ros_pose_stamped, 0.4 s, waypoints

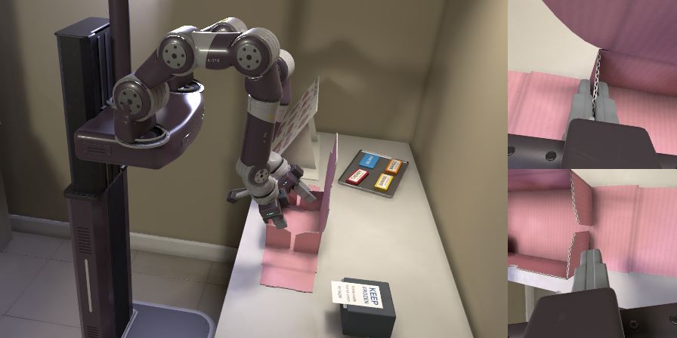R 418 -151 927, 35 37 -86, 23 -93 -30, 0. L 496 135 850, 79 -1 -62, -1 -100 0, 7. Base. Camera 443 -1275 1667, -9 88 -46, 99 14 8
right_pose: {position: {x: 0.4176, y: -0.1511, z: 0.9267}, orientation: {x: -0.962, y: -0.083, z: -0.196, w: 0.174}}
right_gripper: {position: 0.0000}
left_pose: {position: {x: 0.4960, y: 0.1353, z: 0.8499}, orientation: {x: 0.899, y: -0.004, z: 0.437, w: 0.004}}
left_gripper: {position: 0.0066}
base: {forward: 0.0000, left: 0.0000, turn_left: 0.000}

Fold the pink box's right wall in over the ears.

right_pose: {position: {x: 0.4439, y: -0.2138, z: 0.9114}, orientation: {x: -0.966, y: 0.033, z: -0.206, w: 0.153}}
left_pose: {position: {x: 0.4952, y: 0.1339, z: 0.8423}, orientation: {x: 0.899, y: -0.008, z: 0.438, w: 0.004}}
left_gripper: {position: 0.0000}
base: {forward: 0.0001, left: 0.0001, turn_left: 0.000}
